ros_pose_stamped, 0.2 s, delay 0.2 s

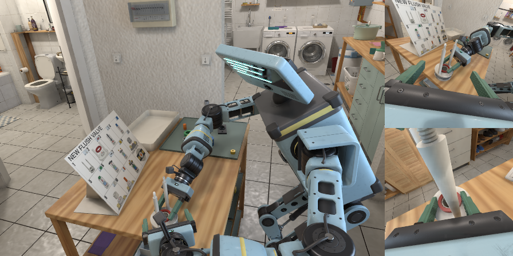R 586 261 858, 47 73 -49, 84 -55 -1, 55. L 546 400 980, 27 -92 -29, -96 -29 1, 110. Base. Camera 415 926 1553, 7 -88 -47, -100 -5 -6
right_pose: {position: {x: 0.5860, y: 0.2609, z: 0.8575}, orientation: {x: -0.761, y: -0.408, z: -0.441, w: 0.244}}
right_gripper: {position: 0.0547}
left_pose: {position: {x: 0.5460, y: 0.4001, z: 0.9800}, orientation: {x: 0.648, y: -0.475, z: 0.475, w: 0.359}}
left_gripper: {position: 0.1100}
base: {forward: 0.0000, left: 0.0000, turn_left: 0.000}

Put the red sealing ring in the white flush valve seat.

right_pose: {position: {x: 0.5861, y: 0.2609, z: 0.8575}, orientation: {x: -0.762, y: -0.408, z: -0.440, w: 0.244}}
right_gripper: {position: 0.0520}
left_pose: {position: {x: 0.5462, y: 0.4001, z: 0.9799}, orientation: {x: 0.648, y: -0.475, z: 0.475, w: 0.359}}
base: {forward: -0.0003, left: -0.0001, turn_left: 0.000}
